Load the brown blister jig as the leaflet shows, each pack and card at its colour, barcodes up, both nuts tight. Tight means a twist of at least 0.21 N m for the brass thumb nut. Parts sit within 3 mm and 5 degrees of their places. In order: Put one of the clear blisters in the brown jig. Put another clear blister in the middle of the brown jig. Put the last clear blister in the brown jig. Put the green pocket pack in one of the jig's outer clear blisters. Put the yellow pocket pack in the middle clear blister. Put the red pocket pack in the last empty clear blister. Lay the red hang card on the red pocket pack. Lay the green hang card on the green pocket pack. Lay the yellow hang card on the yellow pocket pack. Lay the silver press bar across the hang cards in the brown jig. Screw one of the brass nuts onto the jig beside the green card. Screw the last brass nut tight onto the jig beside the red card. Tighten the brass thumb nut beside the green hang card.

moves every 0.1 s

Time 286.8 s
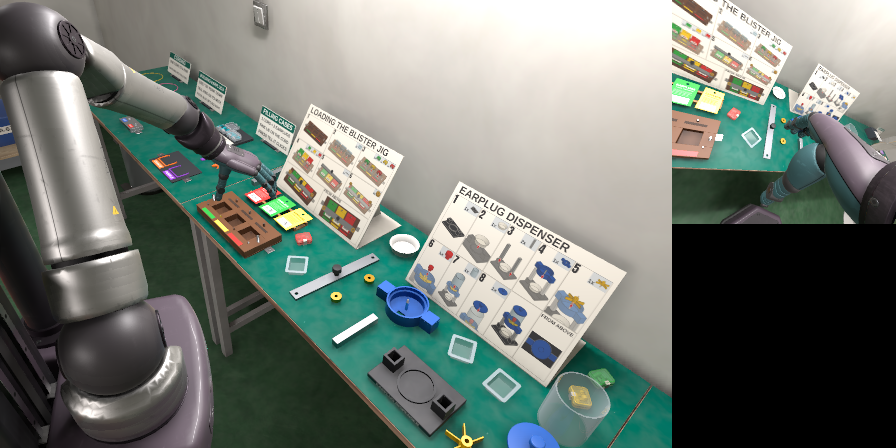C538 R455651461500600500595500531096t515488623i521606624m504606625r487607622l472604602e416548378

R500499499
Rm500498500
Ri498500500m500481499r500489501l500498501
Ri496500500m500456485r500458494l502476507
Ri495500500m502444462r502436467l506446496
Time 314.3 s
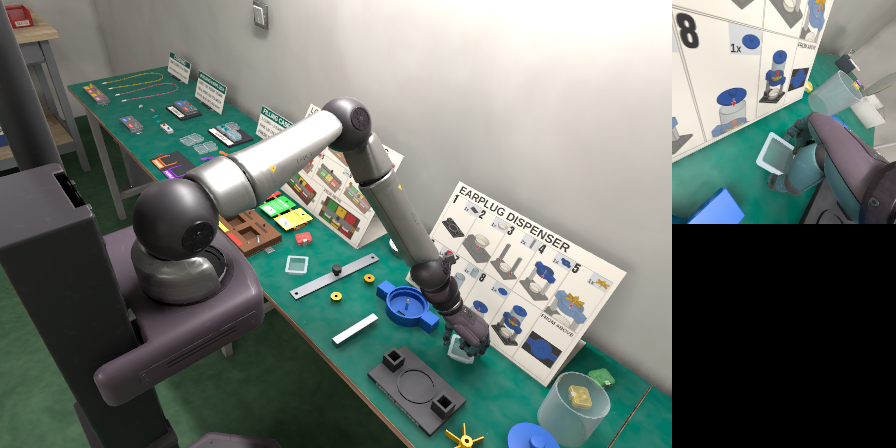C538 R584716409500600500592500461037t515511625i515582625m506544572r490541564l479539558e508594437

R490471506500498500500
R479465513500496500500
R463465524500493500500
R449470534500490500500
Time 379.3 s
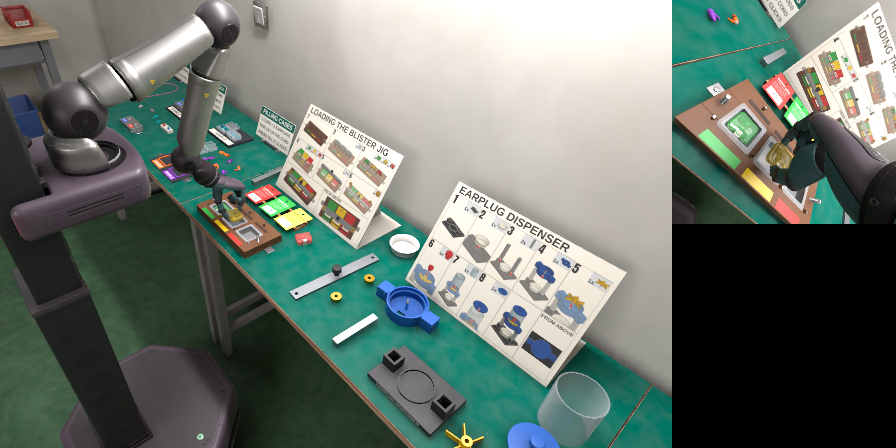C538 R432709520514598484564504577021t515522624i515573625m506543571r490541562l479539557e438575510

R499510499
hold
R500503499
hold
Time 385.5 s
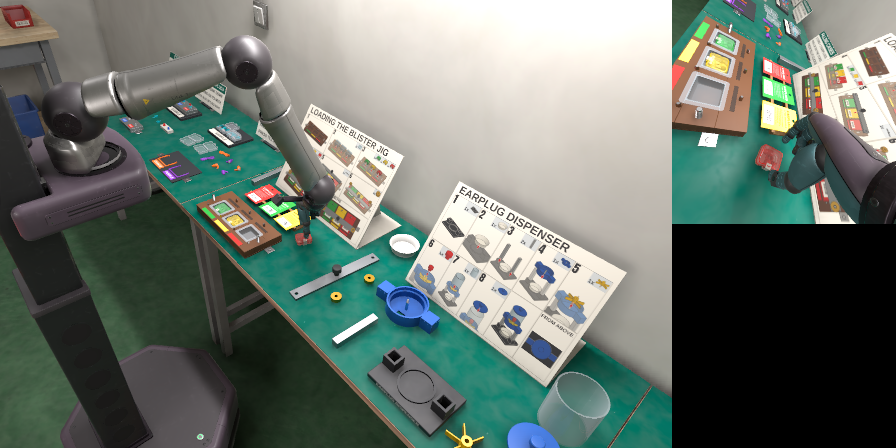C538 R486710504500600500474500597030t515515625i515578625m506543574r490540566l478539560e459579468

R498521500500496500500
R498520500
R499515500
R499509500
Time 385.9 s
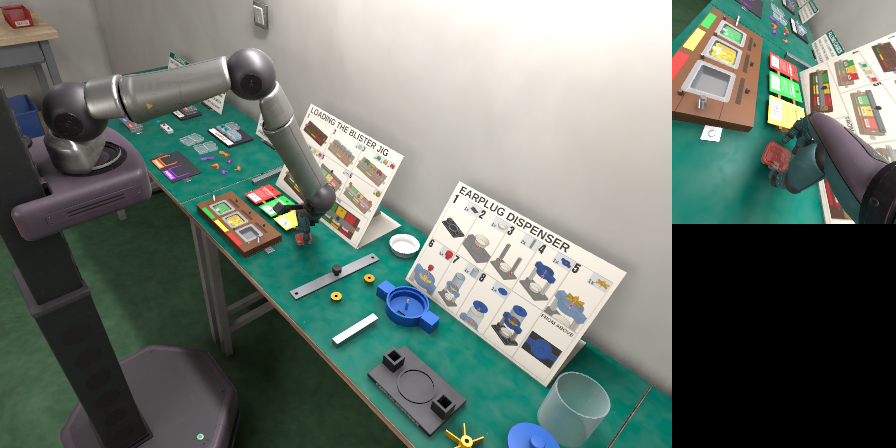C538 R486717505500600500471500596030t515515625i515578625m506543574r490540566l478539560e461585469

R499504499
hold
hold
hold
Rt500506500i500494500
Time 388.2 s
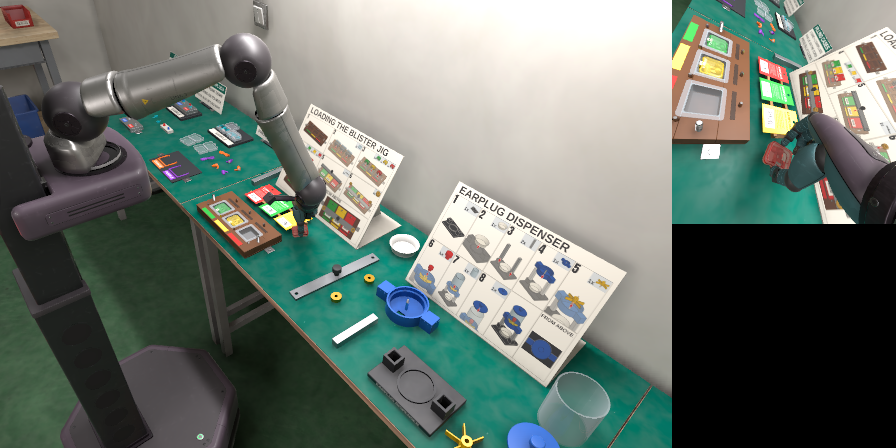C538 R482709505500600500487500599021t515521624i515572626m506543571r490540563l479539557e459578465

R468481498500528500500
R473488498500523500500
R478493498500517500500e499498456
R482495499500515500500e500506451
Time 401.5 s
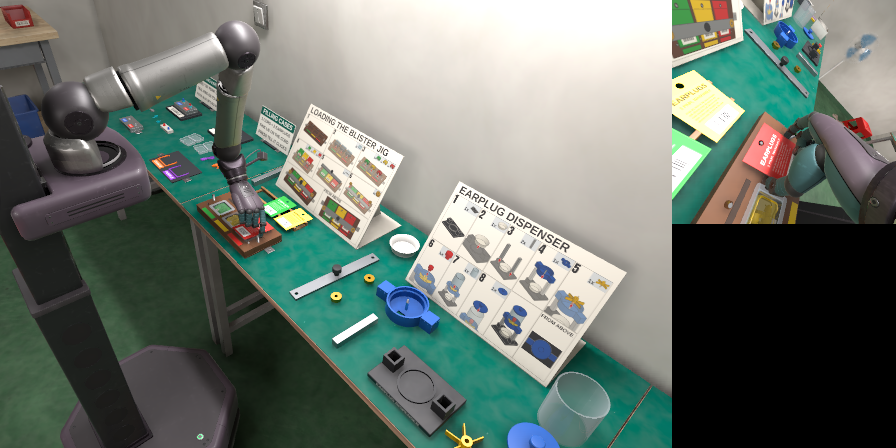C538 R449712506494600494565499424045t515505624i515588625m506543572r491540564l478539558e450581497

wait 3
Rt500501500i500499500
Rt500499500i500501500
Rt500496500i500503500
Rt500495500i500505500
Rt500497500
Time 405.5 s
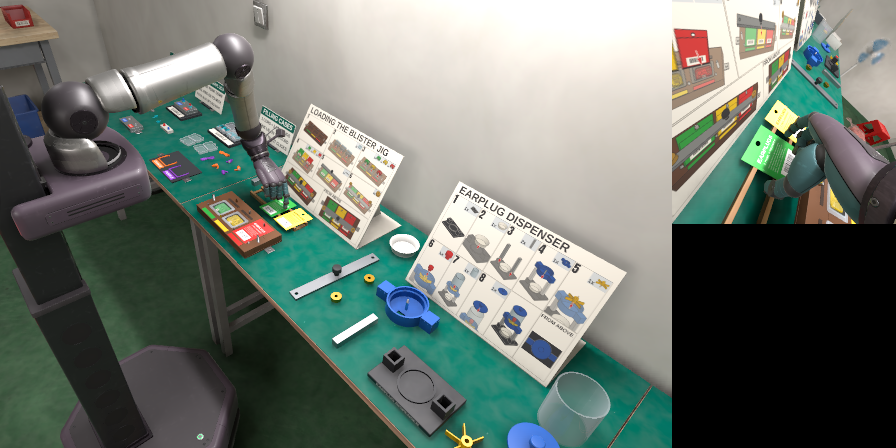C538 R462713543500600500567500426051t515501624i515592625m506543574r491540566l479539560e444591509

R500511499
R501508499
R501506498
R501504497
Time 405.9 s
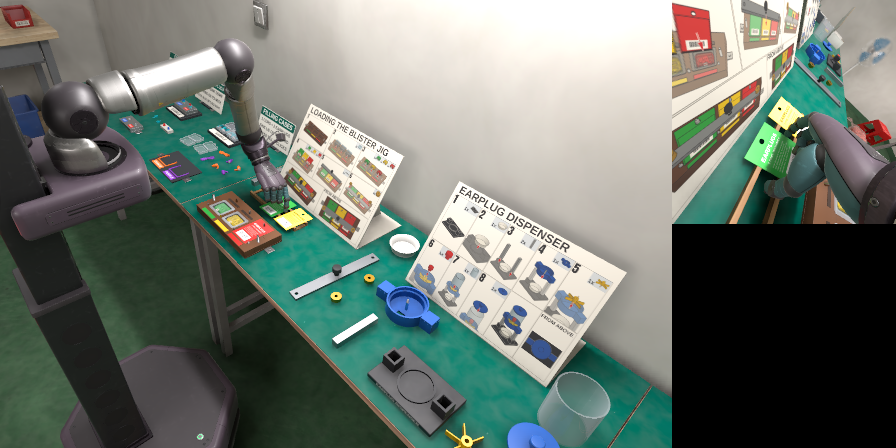C538 R462717543500600500567500426051t515501624i515592625m506543574r491540566l479539560e444594510

R501504497
hold
hold
hold
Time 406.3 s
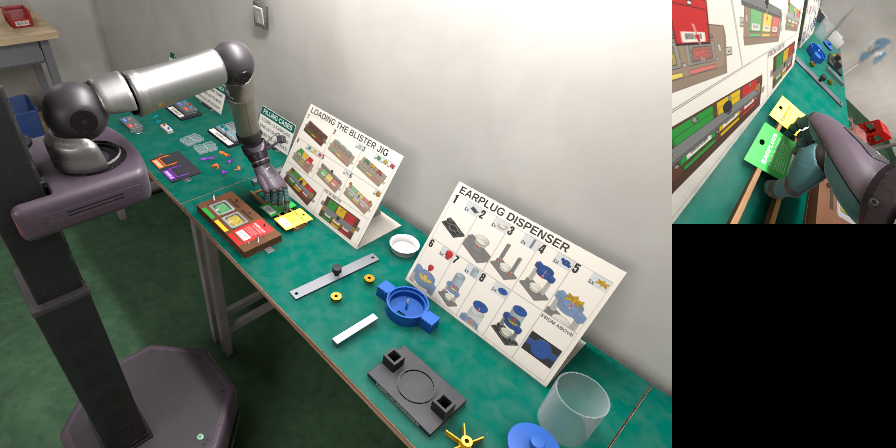C538 R463718543500600500567500426051t515501624i515592625m506543574r491540566l479539560e444595510

hold
Rt500506500i500493500
hold
Rt500506500i500494500
Rt500502500
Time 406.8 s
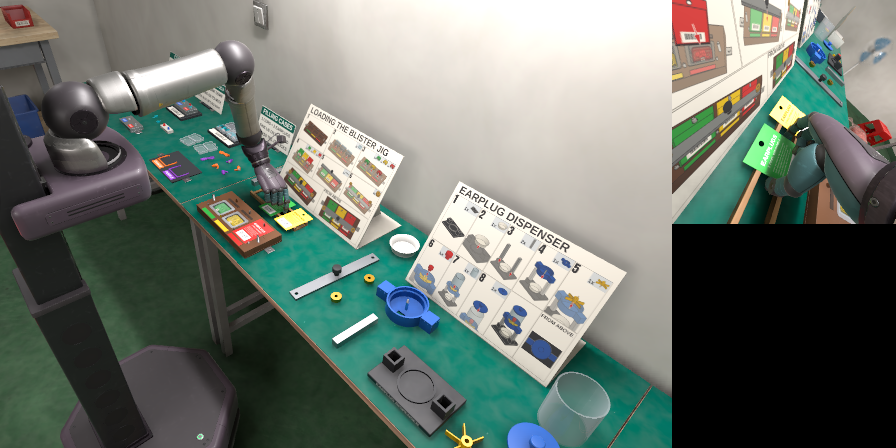C538 R463718543500600500567500426045t515505624i515587625m506543574r491540566l479539560e444595510

Rm500500499r499500499l500500499
hold
Rr500500498l500500498
Rm500500499
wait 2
R499493498
R497486498
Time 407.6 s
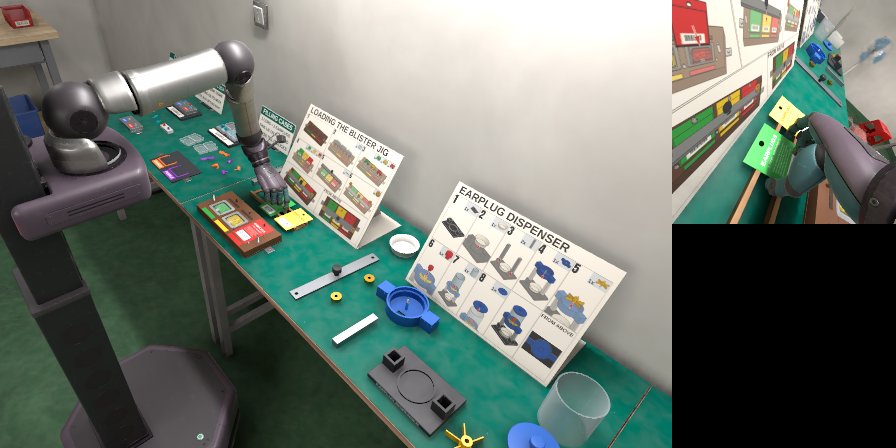C538 R463717543500600500567500426045t515505624i515587625m506543572r490540564l479539558e444594510

R489478496
R479475494499501501500
R464476491498501502500
R452481489498501503500
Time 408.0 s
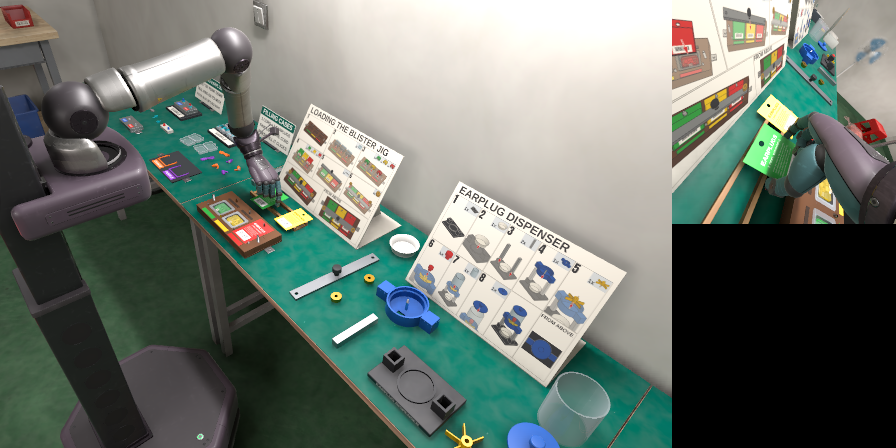C538 R455709541499600499567500426045t515505624i515587625m506543572r490540564l479539558e443588509

R443487487498501503500
R441492487498501503500
R445496487497502503500
R450498488
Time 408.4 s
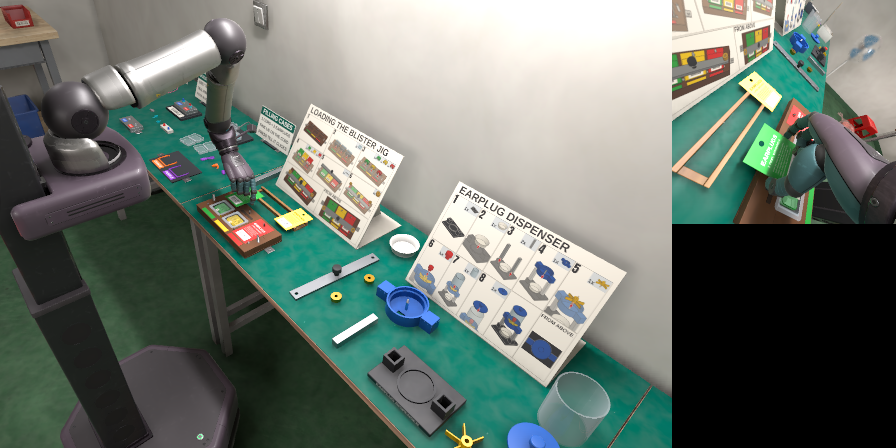C538 R436707538496600497566500425045t515505624i515587625m506543572r490540564l479539558e440584512

R458500490498501502500
R465501491
R476503494
R484505495
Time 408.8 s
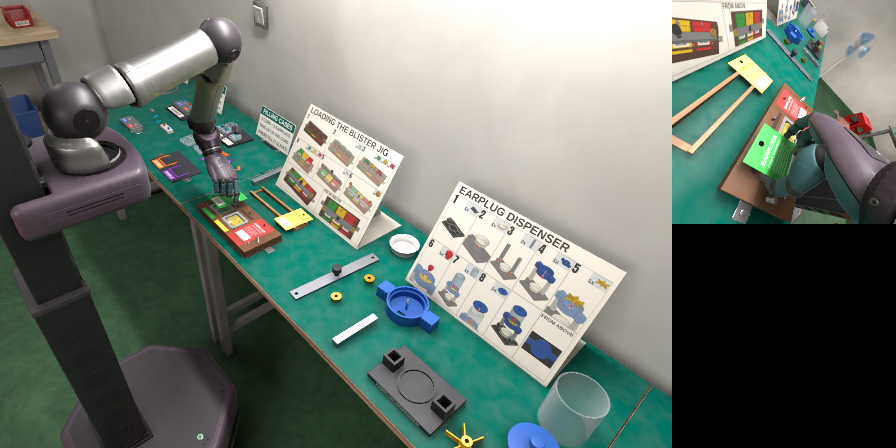C538 R425708536494600496565500424045t515505624i515587625m506543572r490540564l479539558e437584515

hold
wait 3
R500500499
hold
hold
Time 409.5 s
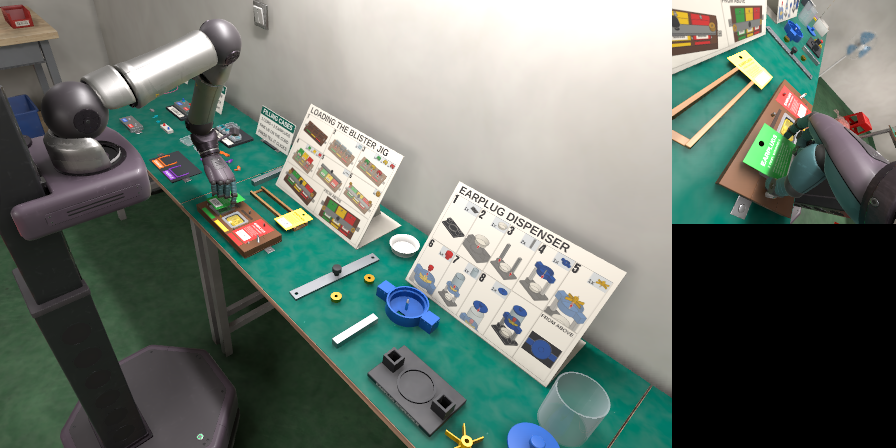C538 R424709536494600495565500424045t515505624i515587625m506543572r490540564l479539558e436585516

R500504499499500501500
R500508499
R500510499499500502500
R499509499
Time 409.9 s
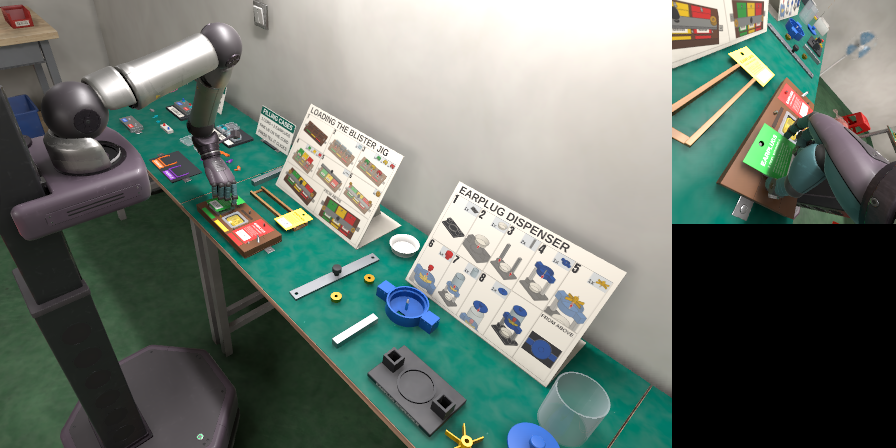C538 R424711536493600494565501424045t515505624i515587625m506543572r490540564l479539558e436587517

hold
R500503498500500500500
hold
hold
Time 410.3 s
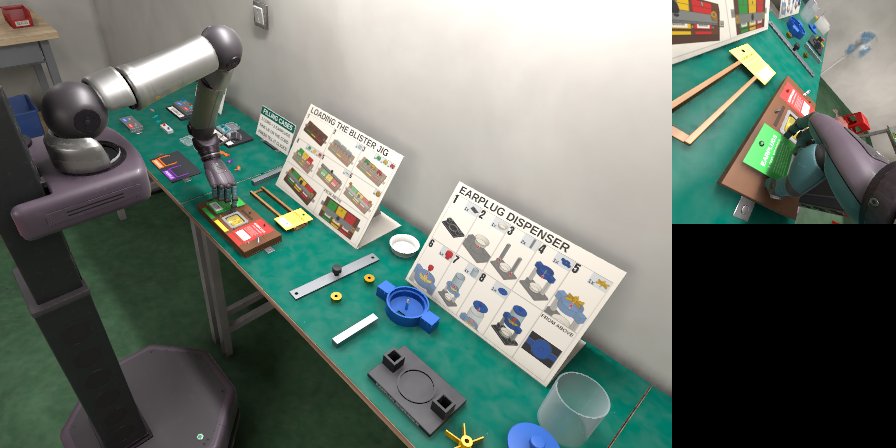C538 R424712536492600494565501424045t515505624i515587625m506543572r490540564l479539558e436589517

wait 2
Rt500501500i500499500
Rt500499500i500501500
Rt500496500i500504500
Rt500495500i500505500
Rt500497500i500505500
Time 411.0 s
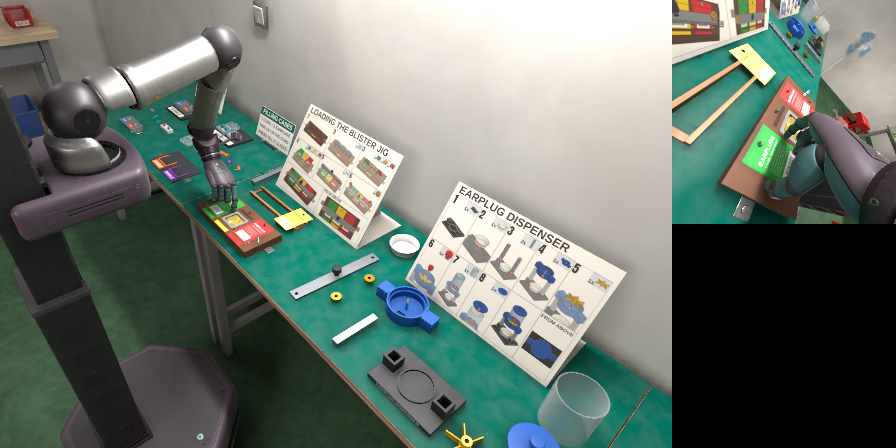C538 R424712536492600494565501424050t515502624i515591625m506543572r490540564l479539558e436589517

Ri500502500m500500501r500500501l500500501
hold
Rt500501500m500500502r500500502
Rl500500501
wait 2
R501493499
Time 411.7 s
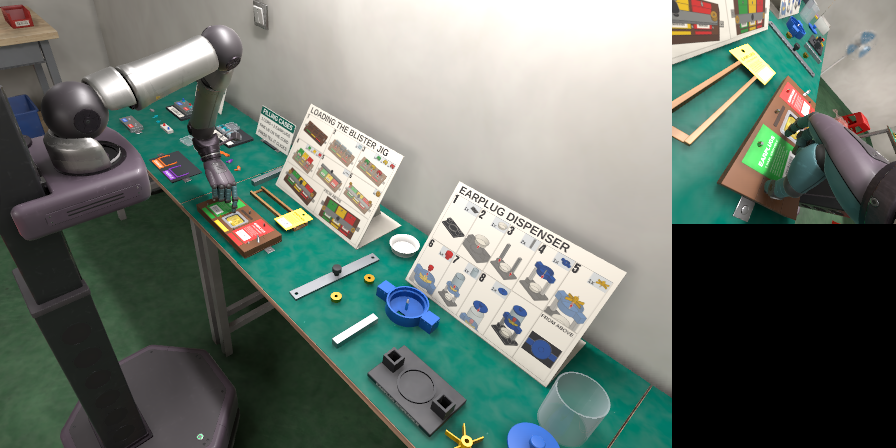C538 R424712536492600494565501424051t515501624i515593625m506543574r490540566l478539559e436589517

R504487498
R516482497501500499500
R529482495501501499500
R544486492502501498500
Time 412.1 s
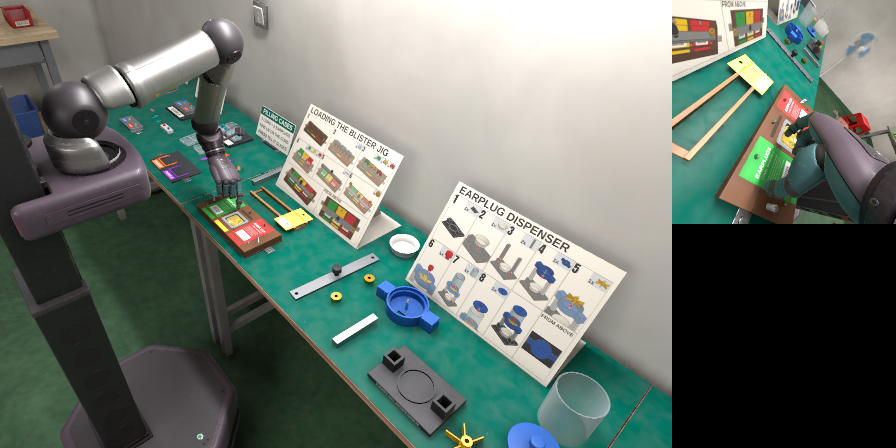C538 R429707535493600495565501424051t515501624i515593625m506543574r490540566l478539559e438584514

R554491491502501498500
R561495490502501497500
R564498489502502497500
R564499489502502497500
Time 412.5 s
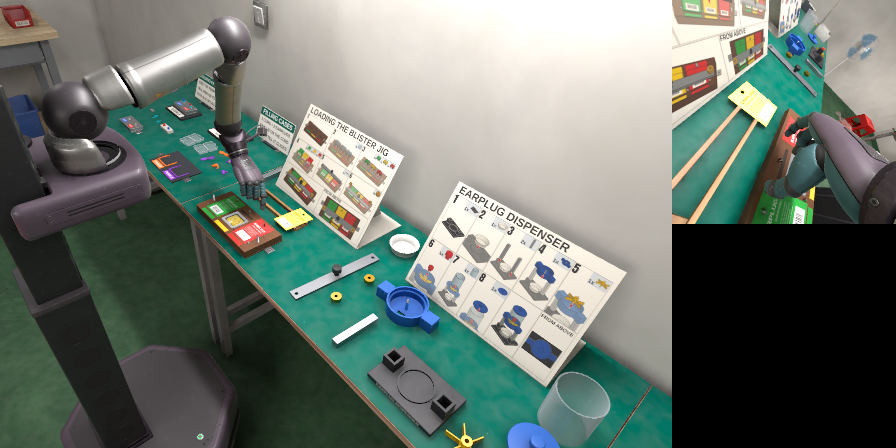C538 R449706532496600497564500423051t515501624i515593625m506543574r490540566l478539559e444581506

R563499489502502497500
R558499489502501497500
R552500491
R544503492502500498500
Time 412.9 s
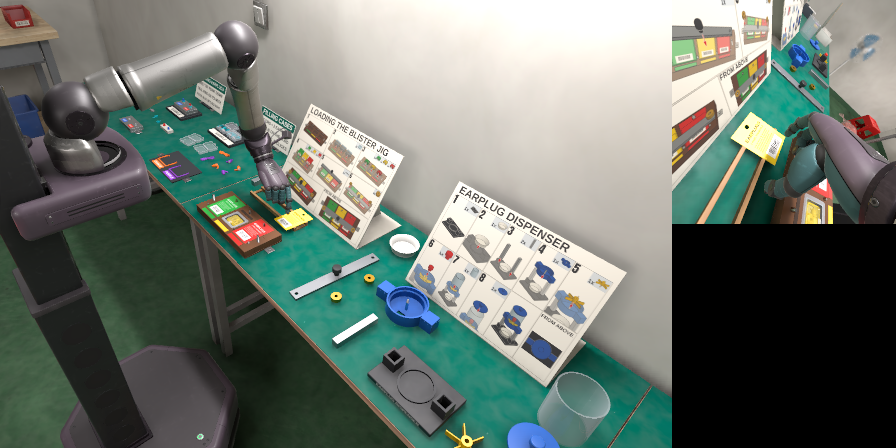C538 R468706528498600499563500422051t515501624i515593625m506543574r490540566l478539559e448581499

R536505494
R525506495
R516507496500501499500
hold
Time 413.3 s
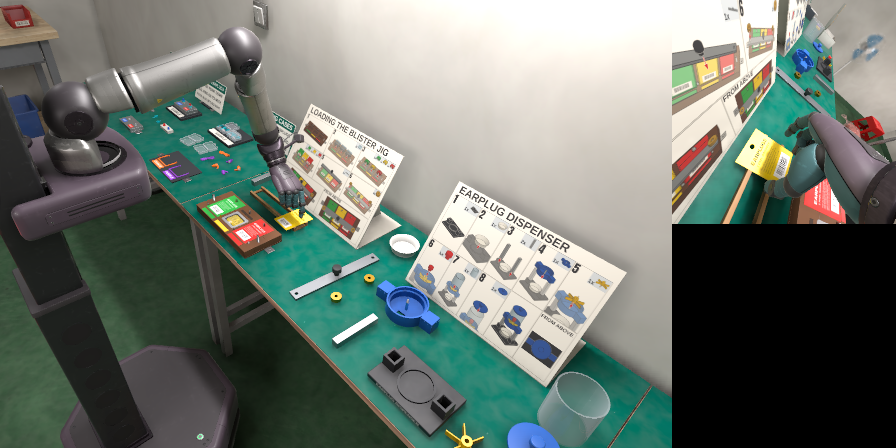C538 R476708527499600500563500422051t515501624i515593625m506543574r490540566l478539559e451584497

hold
hold
hold
hold
hold
R499500500
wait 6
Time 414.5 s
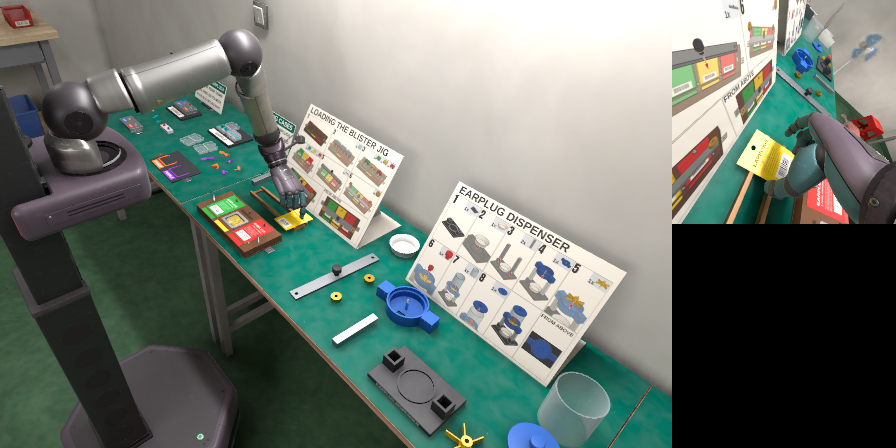C538 R477709527500600500562500422051t515501624i515593625m506543574r490540566l478539559e451585497

R500505499
R500511498
R500518498
R500521498
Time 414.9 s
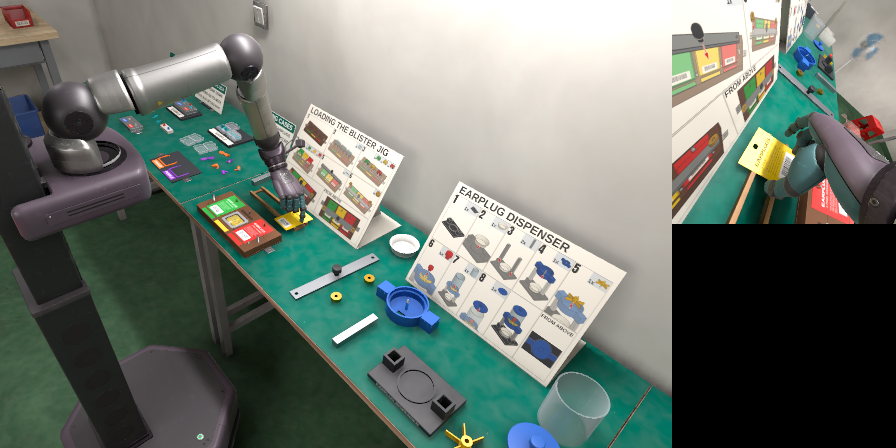C538 R477713526500600500562500422051t515501624i515593625m506543574r490540566l478539559e451587498

R500519498
R500515498
R500509499
hold
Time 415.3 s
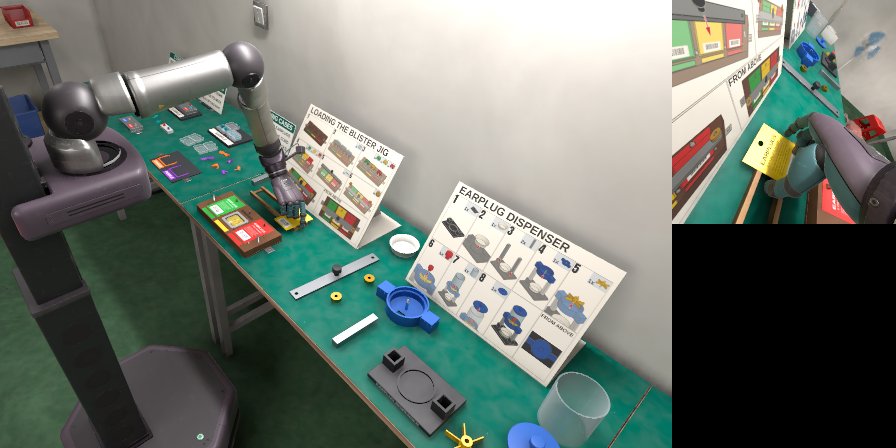C538 R477718526500600500562500422051t515501624i515593625m506543574r490540566l478539559e451592499

R500501499
hold
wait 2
Rt500506500i500493500
hold
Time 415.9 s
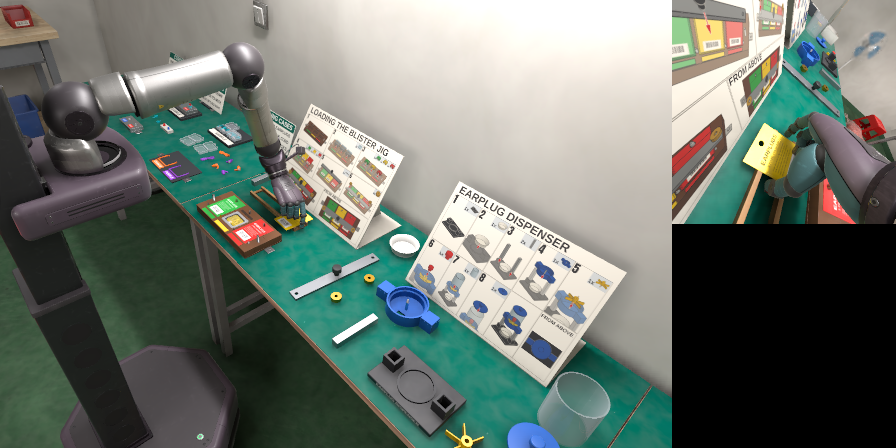C538 R477718526500600500562500422047t515504624i515589625m506543574r490540566l478539559e451592499

Rt500506500i500494500
Rt500502500
Rm500500499r500500499
Rm500500498l500500499
Rr500501498
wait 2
R499493499
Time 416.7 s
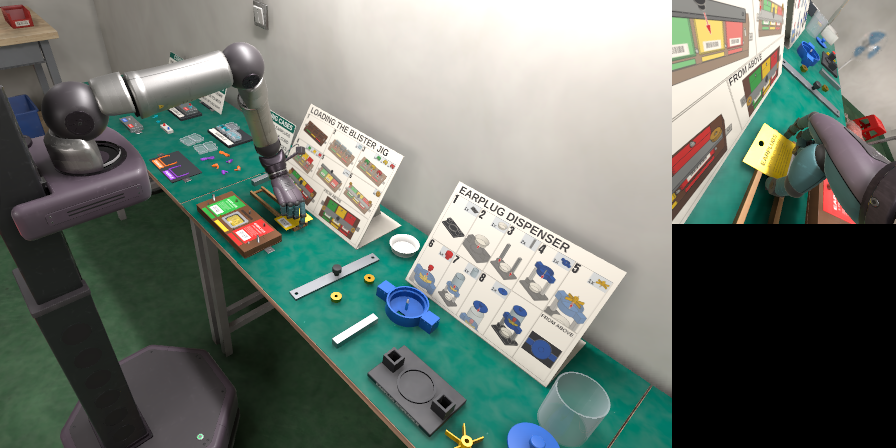C538 R477718526500600500562500422045t515505624i515588625m506543572r490541564l478539558e451592499

R497486499
R488478497
R477474495500499501500
R461476493499499502500
